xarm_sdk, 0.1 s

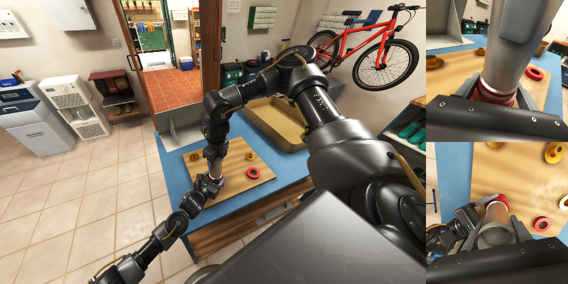R 468 -256 990, 0 0 -100, 33 -94 0, 58. L 472 -264 888, 49 -84 -26, -86 -50 0, 73. Base. Camera 121 -41 1506, 63 -36 -69, -50 -87 0
right.set_servo_cartesian([467.6, -256.2, 990.2, -179.9, 0.2, 19.2])
right.set_gripper_position(446)
left.set_servo_cartesian([472.1, -264.5, 888.2, -179.9, -75.2, -59.9])
left.set_gripper_position(566)
base.move(0.0, 0.0, 0.0)

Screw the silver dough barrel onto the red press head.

right.set_servo_cartesian([468.1, -255.5, 988.1, -179.9, 0.2, -11.8])
right.set_gripper_position(368)
left.set_servo_cartesian([472.1, -264.6, 888.4, -179.9, -75.3, -59.9])
left.set_gripper_position(490)
base.move(0.2, 0.0, 0.0)
